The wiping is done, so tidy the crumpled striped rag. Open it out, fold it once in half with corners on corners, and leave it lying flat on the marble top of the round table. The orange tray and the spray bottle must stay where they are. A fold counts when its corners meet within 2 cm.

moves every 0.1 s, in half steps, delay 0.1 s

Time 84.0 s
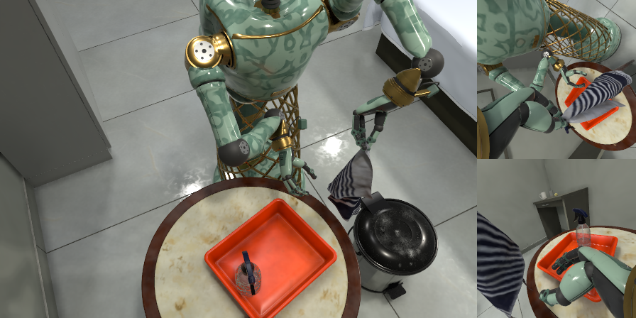C557 R541739378578549461449513415036t513515605i518563606m504564606e492694379 L562678368489574433579466449000t514465605i517457606m504462606e562615428

R528514495479500476500t501509498i500494498m500497499
R520510499482500478500t500501500i500499500m500498500
R510506499488500486500 L499500502
hold
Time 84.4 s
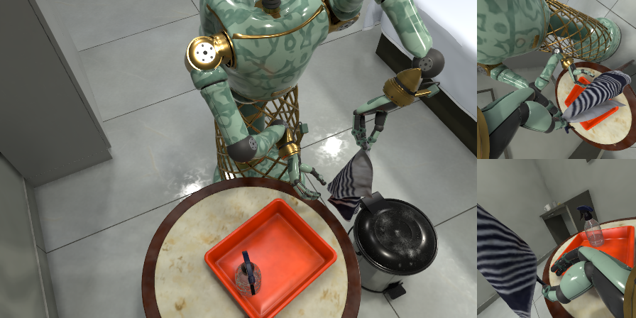C557 R547741377584530455450509414026t513521604i518559605m504561605e495699384 L562678368489574433579466449000t514465605i517457606m504462605e562615428

Ri500501500
hold
hold
R499500502
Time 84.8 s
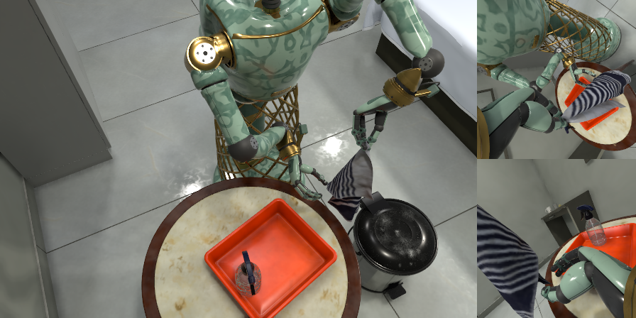C557 R548741377585528455451508413029t513518605i518561606m504560605e495699385 L562678369489574433579466449000t514465605i517457606m504462605e562615428

hold
hold
hold
hold
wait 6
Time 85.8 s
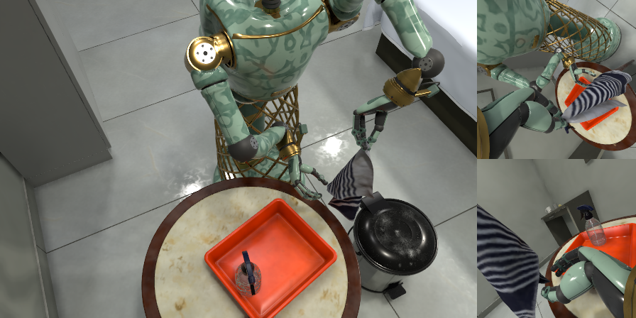C557 R548741377585528455451508413030t513518605i518561605m504560605e495699385 L562678369489574433579466449000t514465605i517456606m504462605e562615428

hold
hold
hold
hold
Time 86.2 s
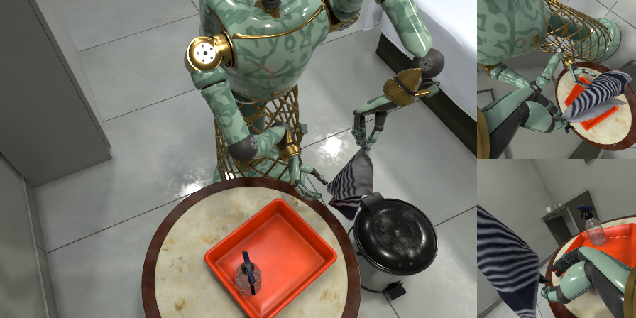C557 R548741377585528455451508413030t513518605i518561605m504560605e495699385 L562678369489574433579466449000t514465605i517456606m504462605e562615428

hold
hold
hold
hold
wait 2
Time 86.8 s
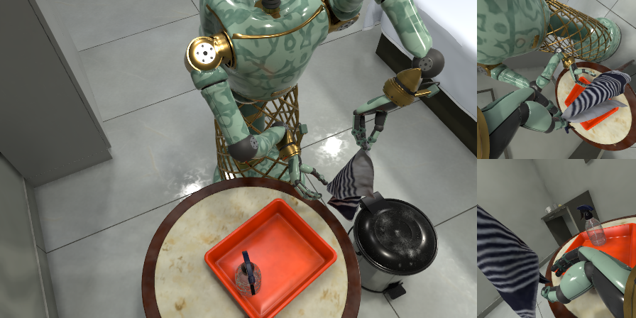C557 R548741377585528455451508413030t513518605i518561605m504560605e495699385 L562678369489574433579466449000t514465605i517456606m504462605e562615428

hold
hold
hold
hold
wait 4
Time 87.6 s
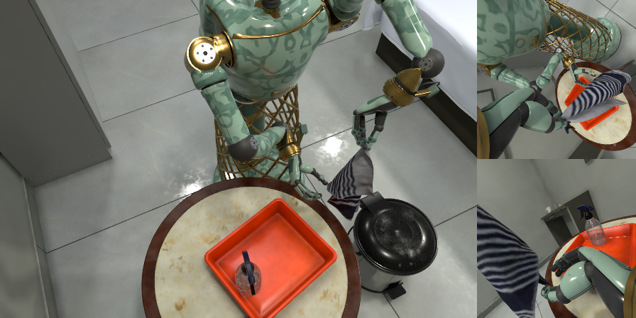C557 R548741377585528455451508413030t513518605i518561605m504560605e495699385 L562678369489574433579466449000t514465605i517456606m504462605e562615428

hold
hold
hold
hold
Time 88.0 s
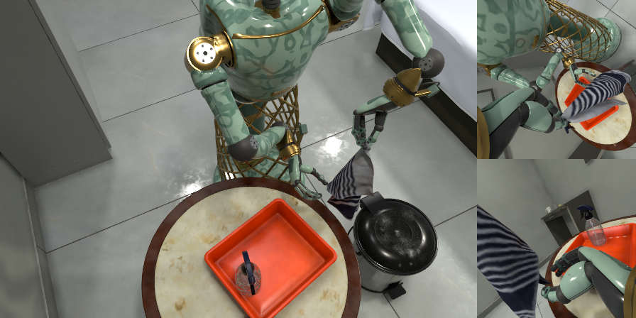C557 R548741377585528455451508413030t513518605i518561605m504560605e495699385 L562678369489574433579466449000t514465605i517456606m504462605e562615428

hold
hold
hold
hold
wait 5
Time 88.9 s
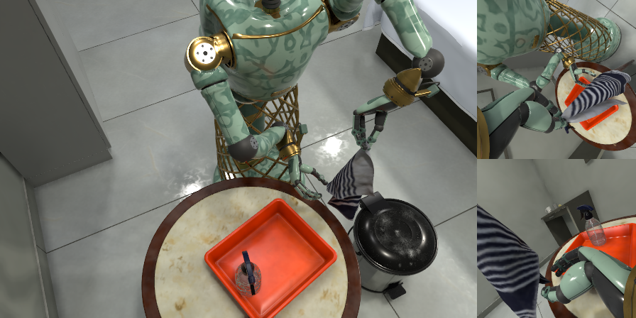C557 R548741377585528455451508413030t513518605i518561605m504560605e495699385 L562678369489574433579466449000t514465605i517456606m504463605e562615428

hold
hold
hold
hold
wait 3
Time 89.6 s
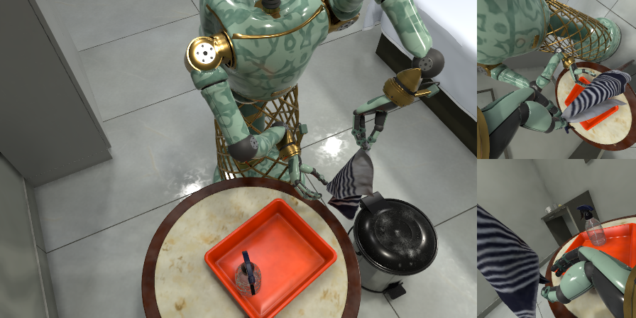C557 R548741377585528455451508413030t513518605i518561605m504560605e495699385 L562678369489574433579466449000t514465605i517456606m504463605e562615428

hold
hold
hold
hold
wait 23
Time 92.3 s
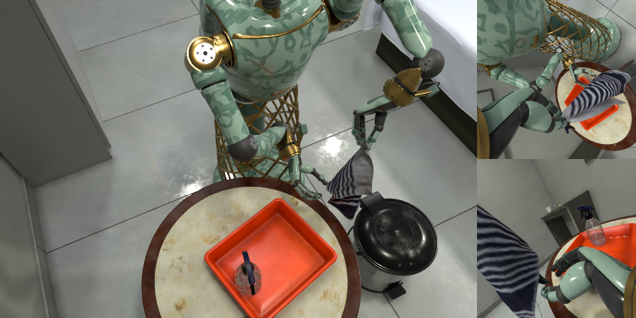C557 R548741377585528455451508413030t513518605i518561605m504560605e495699385 L562678369489574433579466449000t514464605i517455606m504463605e562615428

hold
hold
hold
hold
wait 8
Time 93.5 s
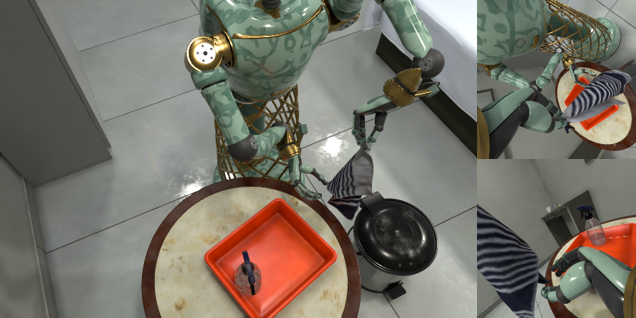C557 R548741377585528455451508413030t513518605i518561605m504560605e495699385 L562678369489574433579466449000t514465605i517455606m504463605e562615428

hold
hold
hold
hold
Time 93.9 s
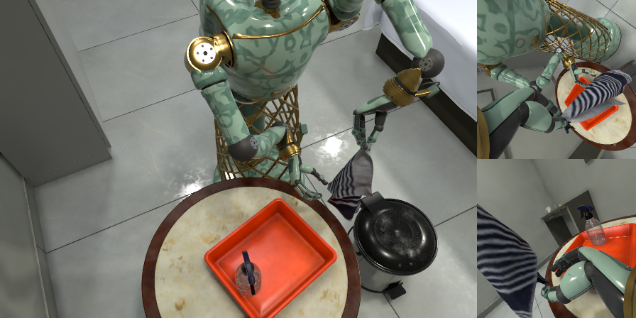C557 R548741377585528455451508413030t513518605i518561605m504560605e495699385 L562678369489574433579466449000t514465605i517455606m504463605e562615428

hold
hold
hold
hold
R510504491i500499500
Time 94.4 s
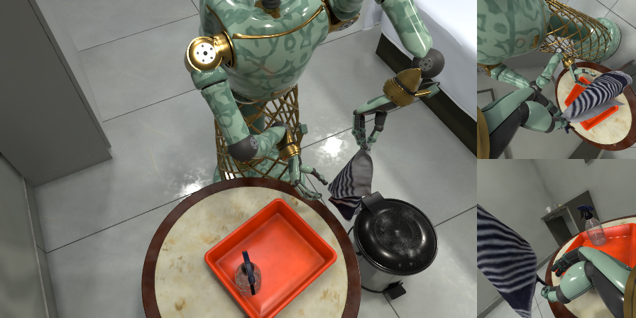C557 R548741377585528455451508413030t513518605i518561605m504560605e495699385 L562678369489574433579466449000t514465605i517455606m504463605e562615428

R520508482t500503500i500496500m500497500
R522510482t500505499i500497499m500498499
R520510482t500503500i500497500m500497500
R519508485t500503499i500498499
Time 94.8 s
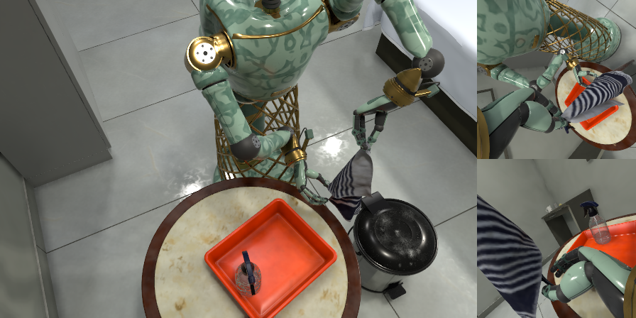C557 R552743373585528454451508413024t513521604i518558605m504558605e497699385 L562678369489574433579466449000t514465605i517455606m504463605e562615428

R514506488t500499500i500501500m500501500
R507502494t500499500i500500501m500499500
Ri500500501
Rm500499500
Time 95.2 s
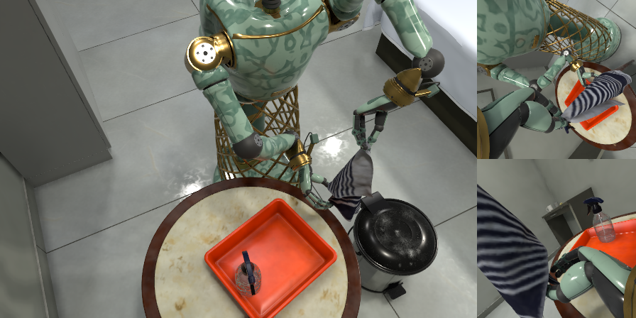C557 R555744371585528454451508413024t513522604i518558606m504558605e498699386 L562678369489574433579466449000t514465605i517455606m504463605e562615428

R498500500
hold
hold
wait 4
R500500498
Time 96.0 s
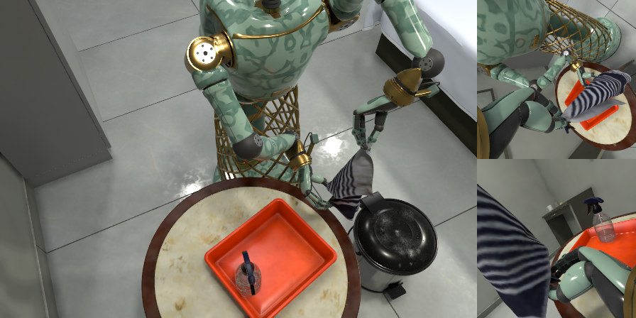C557 R555744371585528454451508413023t513521604i518557606m504557605e498699386 L562678369489574433579466449000t514465605i517455606m504463605e562615428

R501502496t500503500i500494499m500496500
R501502498t500504500i500493499m500495500
Rt500504500i500494500
Rt500504500i500496500m500495500
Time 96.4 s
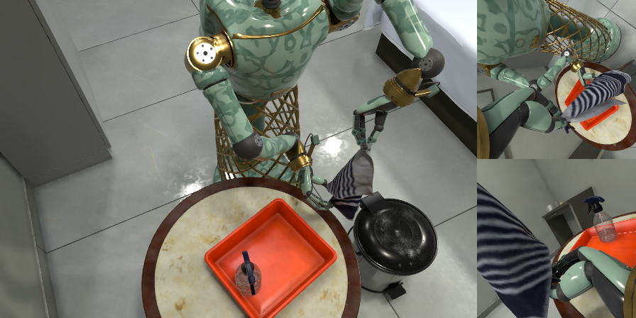C557 R555745370585528455451508413016t513524604i518552605m504553605e498699386 L562678369489574433579466449000t514465605i517455606m504463605e562615428

Rt500503500i500496500m500495500
Rt500503500i500495500m500495500
Rt500504500i500495500m500495500
Rt500504500i500495500m500495500
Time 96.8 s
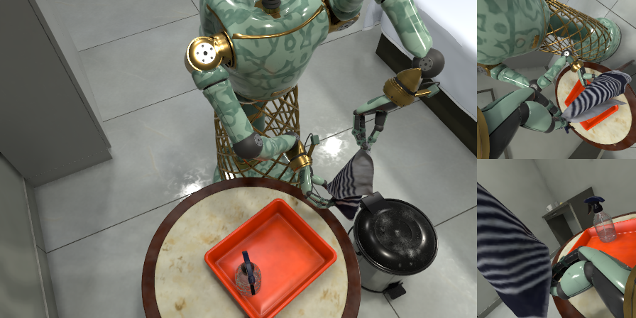C557 R555745370585528455451508413006t513528604i518546606m504547605e498699386 L562678369489574433579466449000t514465605i517455606m504463605e562615428

Rt500504500i500495500m500495500
Rt500504500
Rt500504500i500495498m500495499
Rt500504500m500495500
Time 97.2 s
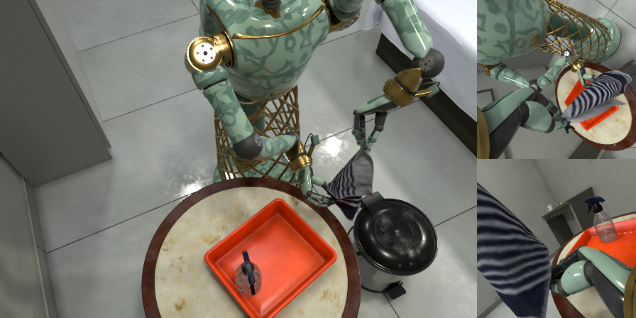C557 R555745370585528455451508413000t513531605i518542605m504542605e498699386 L562678369489574433579466449000t514465605i517455606m504463605e562615428

Rt500505500
Rt500506500
hold
Rt500503499
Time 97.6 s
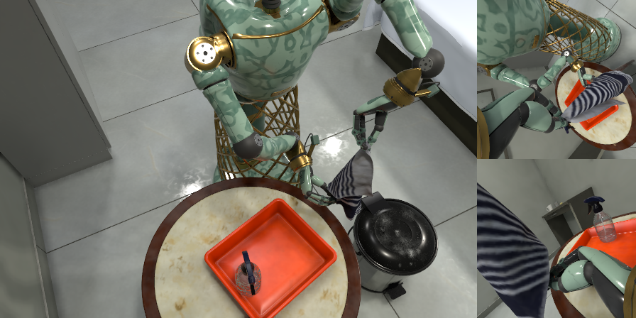C557 R555745370585528455451508413000t512532606i518542605m504540606e498699386 L562678369489574433579466449000t514465605i517455606m504463605e562615428

hold
Rt501509498i499499500m500497498
Rt501513496i499497499m500496497
Rt502517495i499494498m500495497
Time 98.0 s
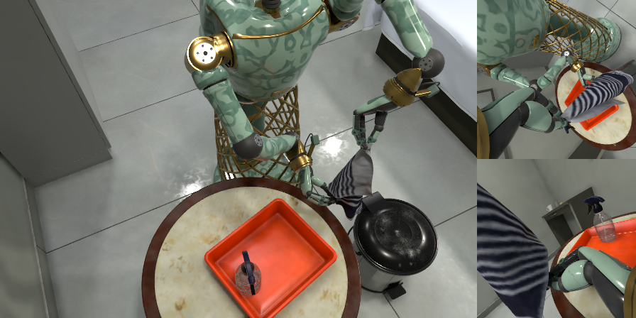C557 R555745370585528455451508413000t512532606i518542605m504540606e498699386 L562678369489574433579466449000t514465605i517455606m504463605e562615428

Ri499493497
hold
hold
hold
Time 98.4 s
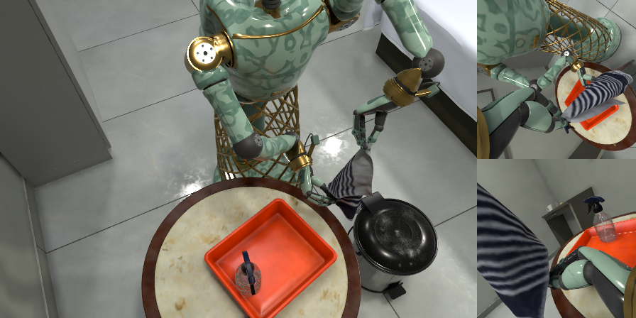C557 R555745370585528455451508413000t512535605i518543606m503540606e498699386 L562678369489574433579466449000t514465605i517455606m504463605e562615428

hold
R498500500
hold
hold
R498498500
hold
R498500500
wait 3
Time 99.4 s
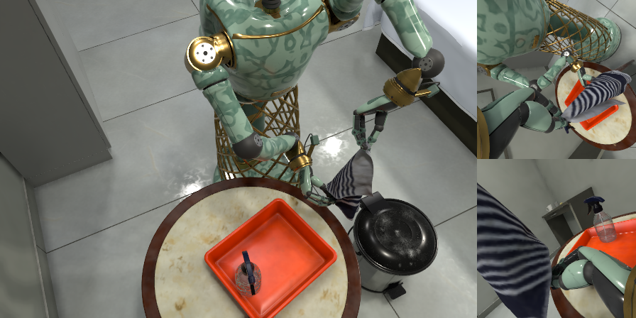C557 R555744370585528455451508413000t512535605i518543606m503540606e498699386 L562678369489574433579466449000t514465605i517455606m504463605e562615428

hold
hold
hold
hold
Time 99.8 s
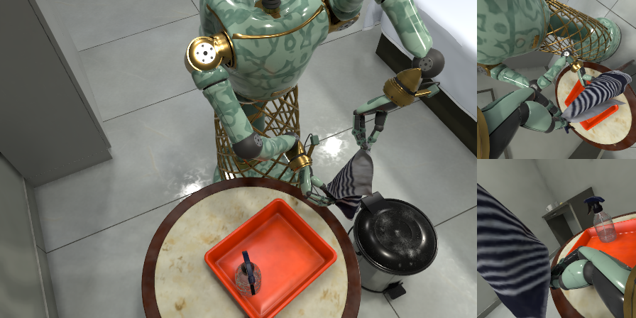C557 R555745370585528455451508413000t512535605i518543606m503540606e498699386 L562678369489574433579466449000t514465605i517455606m504463605e562615428

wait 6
L499500502503512495500
R498498500 L498498500506522492500
R498498500500498500500 L500500500508528490500
R496498501500498502500 L500500500509532485500
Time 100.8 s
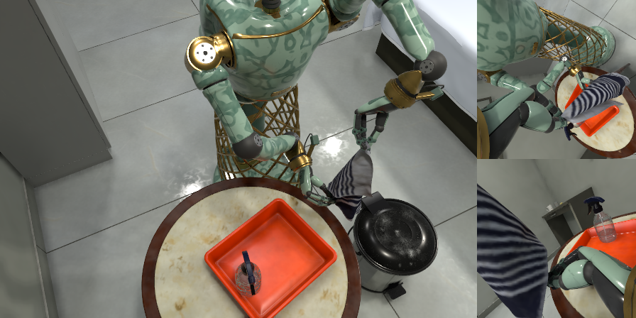C557 R555744370585528455451508413000t512535605i518543606m503540606e498699386 L562678369484576437572465440000t514465605i517455606m504463605e562616427

R496498501502498501500 L500498502510536481500
R496496501 L501498504509542479500
R496496501500496502500 L501498504507550478500
R496496501500496502500 L499498504506554474500
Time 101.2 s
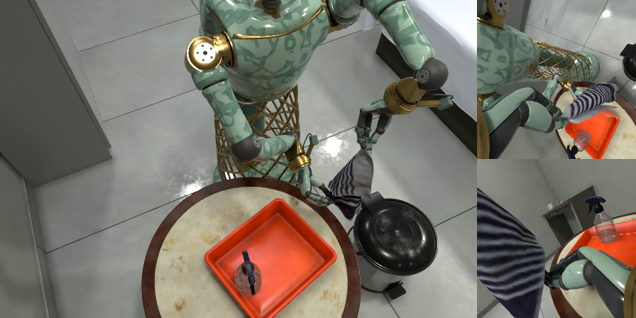C557 R554744370585529456452509413000t512535605i518543606m503540606e497698385 L563678369478583449544461419000t514465605i517455606m504463605e561620421

R496496501502496501500 L500498506504554476500
R496496501502496501500 L502498508501554481500e505512488
R496496499502494501500 L502498508499554488500e514508492
R494496500503492503500 L503498505496552493500
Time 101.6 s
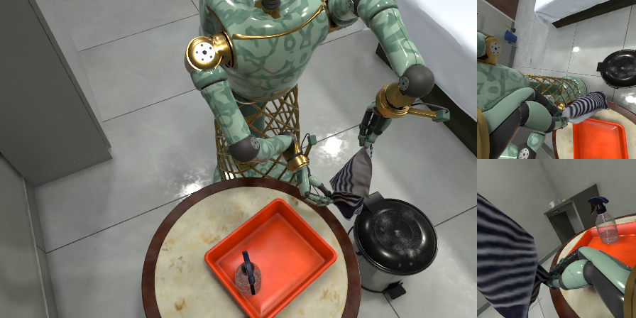C557 R553743370586532461456510411000t512535605i518543606m503540606e496695382 L563678370472588462495459409000t514465605i517455606m504463605e560623418

R491494498503492505500 L503498505497552497500
R489494497503490505500 L503498505499554496500e511508493
R484494496504488507500 L503498505499554496500
R482494494506486509500 L502498508498552499500
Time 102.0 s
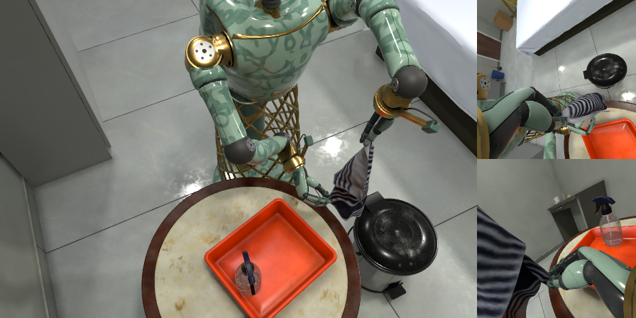C557 R551742369588536468462511408000t512535605i518543606m503540606e494693379 L563677371462589474461459417000t515465605i517455606m504463605e561624418

R482492494506484509500 L502500508498552499500
R482490494506484509500 L501500506497550497500
R480492495507484511500 L500498506497548497500
R478490495507484511500 L500498508498548499500
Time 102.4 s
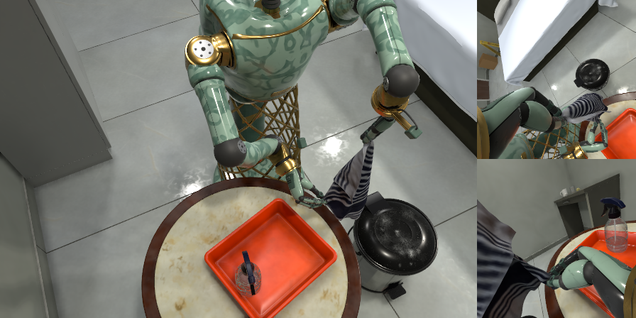C557 R547741368588544480472513405000t512535605i518543606m503540606e488686373 L564677372456589489432459440000t515465605i517455606m504463605e560623419

R476488494507482513500 L500500506496546499500
R475486492506478515500 L500502508496544499500
R471482491506476515500 L498502509498544499500
R465478491506474517500 L498502509498544499500e510494508
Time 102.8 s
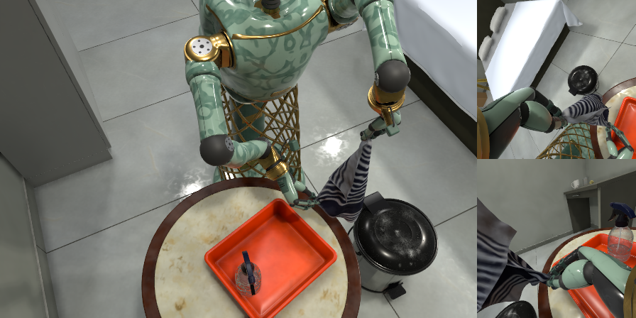C557 R540738366584554499488517402000t512535605i518543606m503540606e480673367 L563677374456590504413458473000t515465605i517455606m504463605e559619422

R460476490507472521500 L498502509496544501500
R460472488508472523500 L499502511496542501500
R458470488508470523500 L497502511496542501500
R456470491506470525500 L497504511496540501500
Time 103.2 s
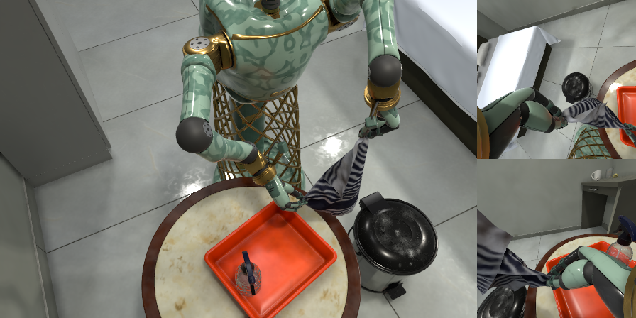C557 R532733364574565517504521402000t512535605i518543606m503540606e472660365 L563678375458590515409458500000t515465605i517455606m504463605e560617425

R456468491505470526500 L497504511494538501500
R456468489503470526500 L497504511494536501500
R458468488501472527500 L497506511494532501500
R460468490501474527500 L497506511495528503500
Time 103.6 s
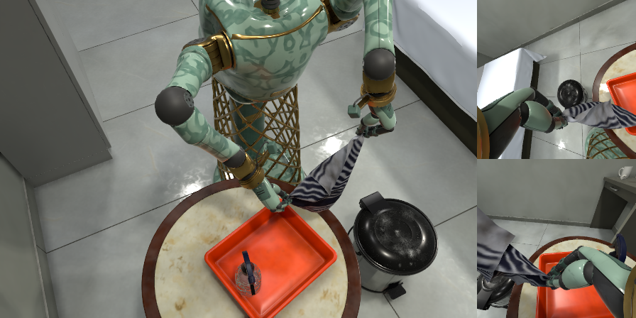C557 R521726362554577534521527406000t512535605i518543606m503540606e465642370 L562679377463590523414458528000t515465605i517455606m504463605e562614429

R461470492501474527500 L497508513493526504500
R463470493499476527500 L493510514491524504500
R463468493495478530500 L491514513489522507500
R463466491493478531500 L489522513486520510500
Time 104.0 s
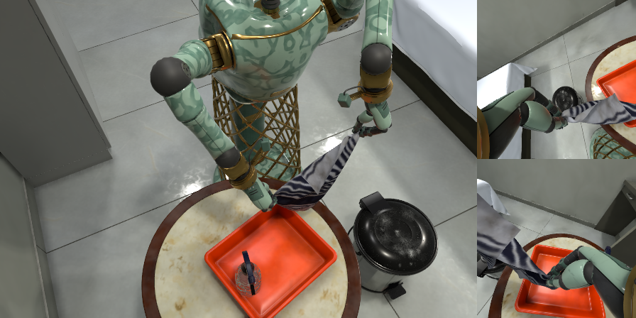C557 R511720360530586542533532411000t512535605i518544606m503540606e465630376 L560681379466590525423458547000t515465605i517455606m504463605e564612433

R463464491493478531500 L485526514484518510500
R461466493493478531500 L483528513483518513500
R461466493491480529500 L480532511481518515500
R463466493491482529500 L480532511482516517500
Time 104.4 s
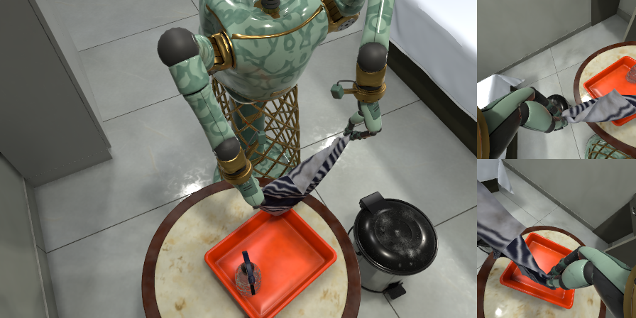C557 R501712357502592539539535415000t512535605i518544606m503540606e469620383 L557687382461590519435458563000t515465605i517455606m504463605e568611437

R467468494490484527500 L483532513484514517500
R470472495490484525500 L484530510484512517500
R475474498489484521500 L486526510486512516500
R479476499490488519500 L488522509489510513500
